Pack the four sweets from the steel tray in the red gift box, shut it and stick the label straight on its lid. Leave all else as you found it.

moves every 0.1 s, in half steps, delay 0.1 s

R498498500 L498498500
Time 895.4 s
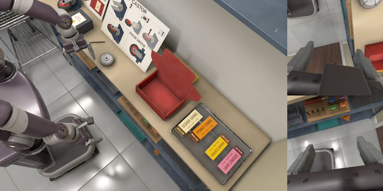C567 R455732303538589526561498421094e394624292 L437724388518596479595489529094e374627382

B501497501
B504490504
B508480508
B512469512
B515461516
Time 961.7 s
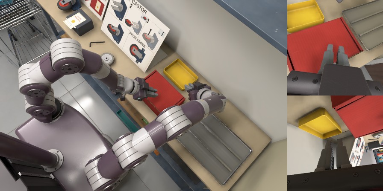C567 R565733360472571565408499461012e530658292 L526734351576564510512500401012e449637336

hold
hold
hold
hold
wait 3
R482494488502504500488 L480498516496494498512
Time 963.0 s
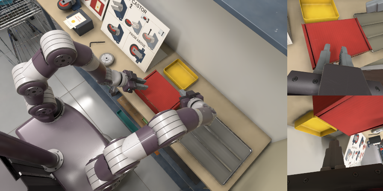C567 R554731350479565573404501472000e523648284 L511733363578561515529487405024e442635341

R457494459508512502500 L402496586478466485500
R471494473506506502500 L404496586478466485500
R484496486 L404496586478466485500
R492500496500500502500 L402496586478468485500
L402496584478468483500
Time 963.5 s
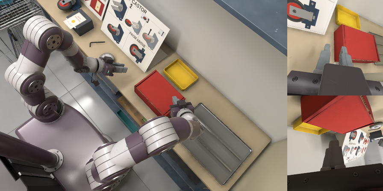C567 R546730342484560578402501480000e516641277 L484732386579555527552462423024e429634353

L402496584478468481500
L402494584478468481500
L400494586478470481500
L400496584478470479500
R500498498 L400494586478470479500
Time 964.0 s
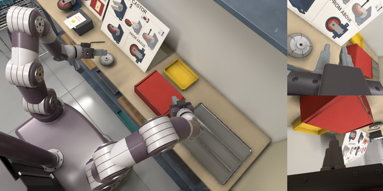C567 R546730342484560578402500480000e516641278 L457731408579547538561438450024e412637367

L402494586479472477500
L402494584479472477500
L400494584479472477500
L400494584481472476500
L402494582481474474500
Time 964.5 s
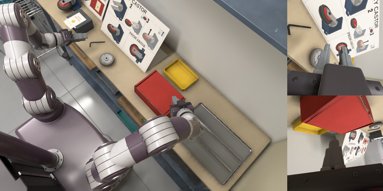C567 R546730342484560578402500480000e516641278 L430730431578540549554418481024e394643376

L400494582479474473500
L398492584479474473500
L400492584481476474500
L410492574483478476500
L424494562487480478500
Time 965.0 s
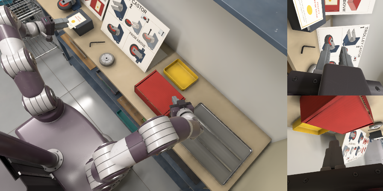C567 R546730342484560578402500480000e516641278 L404729453575531558532406509024e379654383

L443494547490484484500
L463494531494490490500
L482496514498494494500
L494496504500496498500
hold
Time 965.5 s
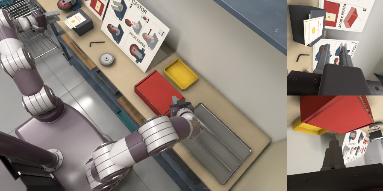C567 R546730342484560578402500480000e516641278 L393729463573527563520404519024e373661386

hold
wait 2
R500498496 L500496496
R502498494 L502496494
hold
hold
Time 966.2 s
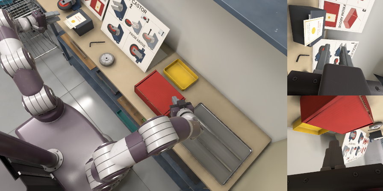C567 R546730342484561578402500480000e516641277 L393729462572527563520404519024e373661385

hold
L498520498506500496500
L494544496510500490500
L492568496514500482500
L492582496519500478500
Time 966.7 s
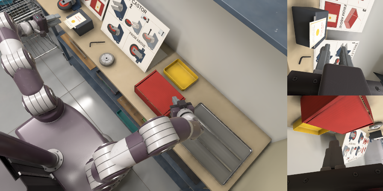C567 R546730341484560578402500480000e516641277 L392735462574520564515402514024e371666387

L498574500518498482500
L508554506512498488500
L520530514506498492500
L528512521
L530504521
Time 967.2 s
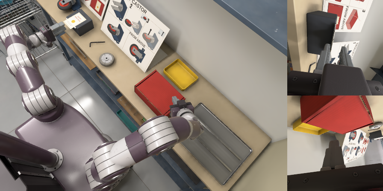C567 R546730341484560578402500480000e516641277 L395751465575504566503400503024e368690393

L524500519
L514498510502500500500
hold
L500496498
L500496498500500500476
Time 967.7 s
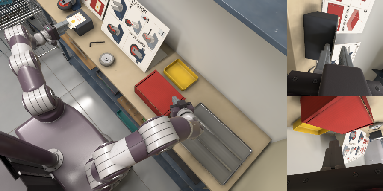C567 R546730342484560578402500480000e516641277 L399751469575503566503400502024e372692395

hold
hold
hold
L500494496
L492476490
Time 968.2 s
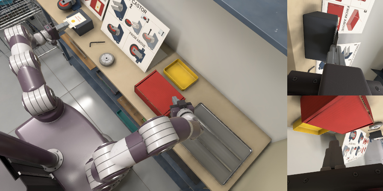C567 R546730341484560578402500480000e516641277 L399751469575503566503400502000e372692395

L484456482
L479436465
L483430450500500500500
L520448434
L558472425
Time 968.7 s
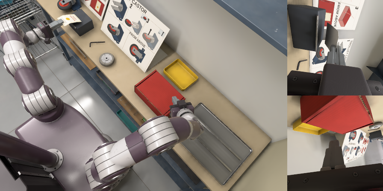C567 R546730341484560578402500480000e516641277 L395738460574504567503400502000e370679391

L580486424
L586494426500502500500
L588498426
L588498424
L588496424500504500500
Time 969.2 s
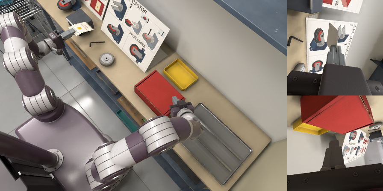C567 R546730342484560578402500480000e516641277 L417735441574504567503400503000e379666388

L588498424
L588498424500502500500
L586498424
L584498426500502500500
L586498426
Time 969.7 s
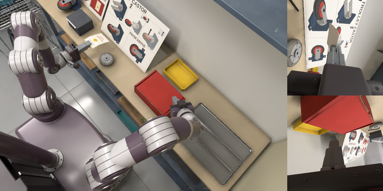C567 R546730341484561578402500480000e516641277 L441735421574505567504400503000e395664389

L586496426500502500500
L586496426
L586498426
L586498426500502500500e643508439
Re500502500 L586496424e636498401
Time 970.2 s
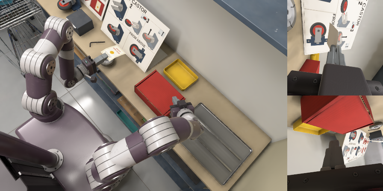C567 R546730341484561578402500480000e516641277 L465735402575506566504400504000e425667386

Re504500500 L584496424e621490373
Re506498502 L584494426e597484358
L584496426e575482360
L584496428
L584496428
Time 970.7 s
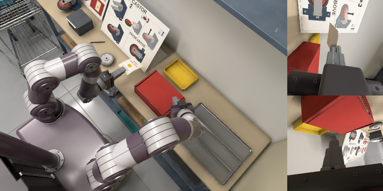C567 R547730341484560578402500480000e516641277 L488734382575506566505400503000e455664353

L584498426498500500500
L582498426
L580496428
L578498430498502502500
L567498440
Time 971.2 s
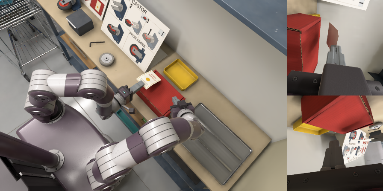C567 R547730341484560578402500480000e516641277 L512734362575506566504400504000e464662325

L555496451
L535498469
L518498482
L510498490
L510498490
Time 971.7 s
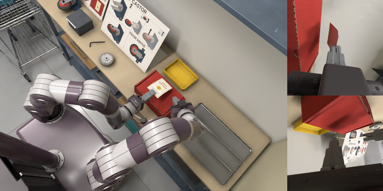C567 R547730341484560578402500480000e516641277 L524734353575507566505400504000e466663316

L506498492
hold
hold
L496498502
hold
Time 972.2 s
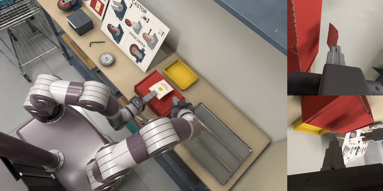C567 R547730341484560578402500480000e516641277 L525734352575507565505400504000e466663315

hold
L496498502
L494498502
hold
hold
hold
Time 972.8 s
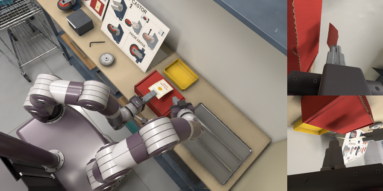C567 R547730341484560578402500480000e516641277 L525734352575507565505400504000e466663315

R495502522 L498516506492498508500
R493508546 L500534510486498518500
R492512570500502500500 L500542510481500522500
R490516584 L498544506479500524500
R484526574 L496536500477500523500
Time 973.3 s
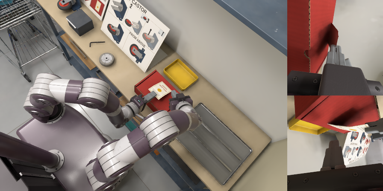C567 R546732353484560578402500481000e517644283 L525742354573523564518403515000e466661317

R479534558 L496526498477500523500
R475540543 L496516498481500522500
R475542531 L496510498486500516500
R477538523 L496506498492500510500
R482532516
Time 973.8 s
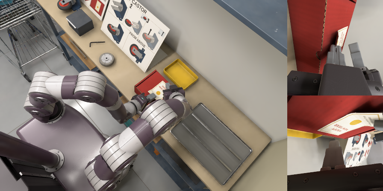C567 R541743366484561578402500481000e518652293 L525748353566546559534411531000e464656320

R488516508
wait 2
R498498500
L498498500
hold
R496498502
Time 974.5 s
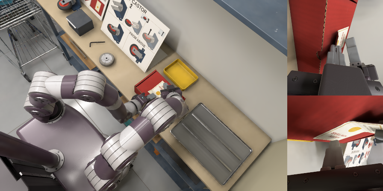C567 R539746367485560578402500481000e518654296 L525748353566547559535412531000e463655320

hold
R496498502
hold
hold
hold
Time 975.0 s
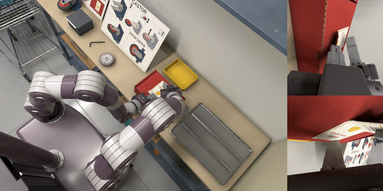C567 R539746368485560578402500481000e518654296 L525748353566547559535412531000e463655320

R498500500
R498504500
R498508500
R498508500
R498506500
R496508498
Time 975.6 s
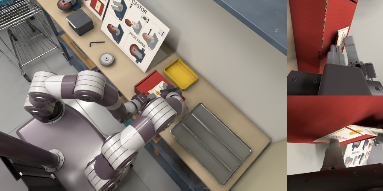C567 R539748368485560578402500481000e518656297 L525748353566547559536412531000e463655320

R494512496500500500500
R490512492
R484512490
R480510486
R478510483
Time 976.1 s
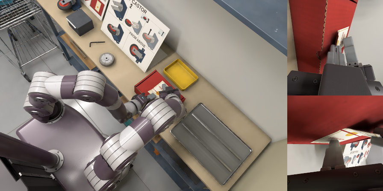C567 R537748366485559579402500481000e518656296 L525748353566547559536412531000e464655320

R478508483
R478508483
R476508481
R482508486
R490508494
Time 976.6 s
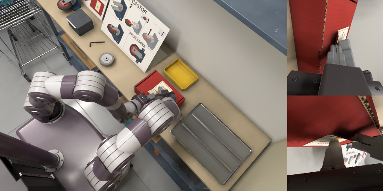C567 R532748362485559579402500481000e516653294 L525748353566547559536412531000e464655320

hold
hold
L498496500500500498513
hold
hold
R496508498
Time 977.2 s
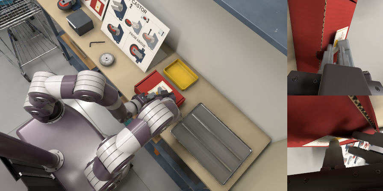C567 R532748362485559579402500481000e516653294 L525748353566547559535412531013e464655320

L494498498
L484498490
L474494481
L466484481
L458476487500500502527
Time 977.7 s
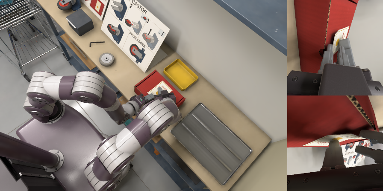C567 R532748362485559579402500481000e516653294 L522747351566547559535412531013e462654318

L448462501500504504500
L440452519502508504500e450448519
L437456540504514508500e445448539
L439462555506518510500e439452553
L443470559506518512500e437460554
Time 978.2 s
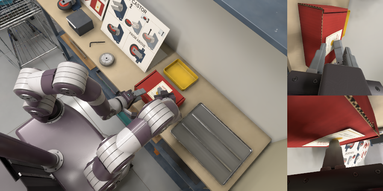C567 R531748361485559579402500481000e516653294 L508737353568548554540413527040e450642322

Re500504504 L451474551504518512500e441464547
L463480537504514508500
L475488523504508506500
L490494512
hold
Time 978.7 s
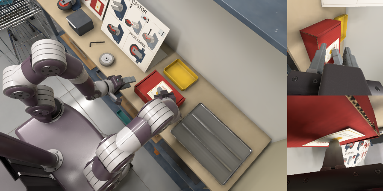C567 R531748362485559579402500481000e516653295 L496731365572553546551416517040e436634333

L500500502
hold
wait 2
R496508498
R488508492
R480508484
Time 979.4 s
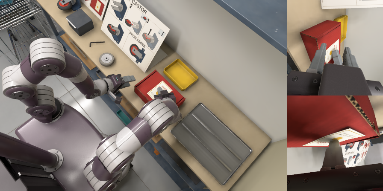C567 R531748362485559579402500481000e516653294 L496731365571553546551416517040e436634333

R476506479
R474506479
R474506479
R476508479
R478508481
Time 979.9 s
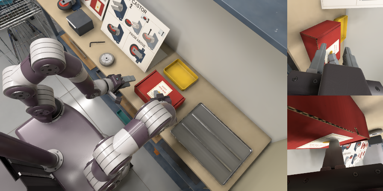C567 R526748357485559579402500481000e514651292 L496731365571553546551416517040e436634333

R480508484
R484508488
R490508492
hold
hold
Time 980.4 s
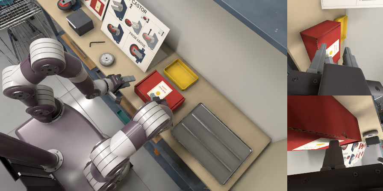C567 R522748353485559579402500481000e512650291 L496731365571553546551416517040e436634333

R498480498 L500498500
R500458492498500500540
R509442472
R517440446
R526438429
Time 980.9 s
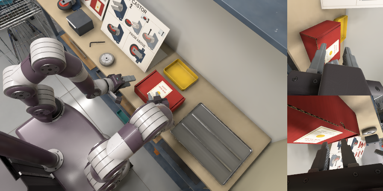C567 R523741351485560579402500481040e509643286 L496731366571553546551416517040e436634333

R530438421
R530440421
R526446429
R519460446
R511476468
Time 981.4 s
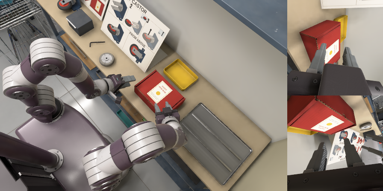C567 R531725330485560579402500481040e505632270 L496731365571553546551416517040e436634333

R504488484
hold
R498498500
hold
hold
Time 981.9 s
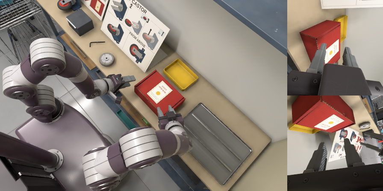C567 R532722326485560579402500481040e504631268 L496731365571553546551416517040e436634333

hold
hold
hold
hold
hold
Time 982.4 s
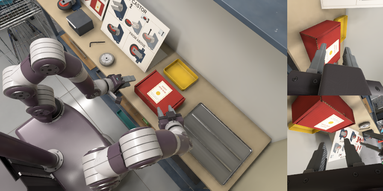C567 R532722326485560579402500481040e504631268 L496731365571553546551416517040e436634333

done
